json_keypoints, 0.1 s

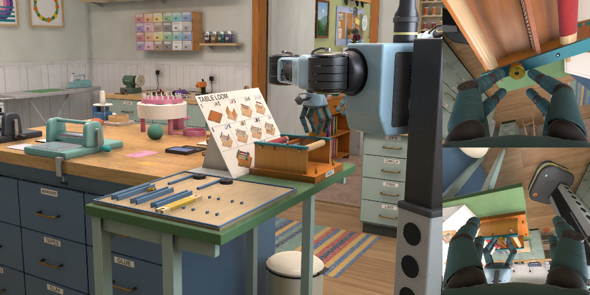R 521 -262 188, -14 46 -88, -95 -30 0, 112, tips 19 -66 131, 19 66 131, -19 66 131, -19 -66 131. L 525 -82 138, 1 -8 -100, 99 15 -1, 35, tips 19 26 131, 19 -26 131, -19 -25 131, -19 26 131. Base. Camera -1029 1111 435, 87 -46 -18, -47 -89 0
{"right": {"points": [538.8, -317.1, 293.3, 584.3, -242.2, 188.1, 458.7, -281.7, 188.2], "thumb": [18.6, -65.9, 131.1], "index": [18.6, 65.7, 131.2], "middle": [-18.6, 65.7, 131.2], "ring": [-18.6, -65.7, 131.2]}, "left": {"points": [524.7, -72.8, 257.9, 552.7, -78.0, 138.1, 498.2, -86.5, 138.4], "thumb": [18.9, 25.8, 131.2], "index": [18.6, -25.6, 131.1], "middle": [-18.6, -24.8, 130.7], "ring": [-18.6, 25.6, 130.9]}, "base": [0.0, 0.0, 0.000]}

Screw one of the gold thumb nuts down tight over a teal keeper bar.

{"right": {"thumb": [18.6, -65.8, 131.2]}, "left": {"points": [528.4, -69.6, 257.6, 554.8, -57.2, 138.0, 516.1, -96.3, 138.0], "thumb": [18.9, 26.2, 131.1], "index": [18.6, -25.5, 131.2], "middle": [-18.6, -24.7, 130.7], "ring": [-18.6, 25.7, 130.6]}, "base": [-0.1, 0.0, 0.000]}
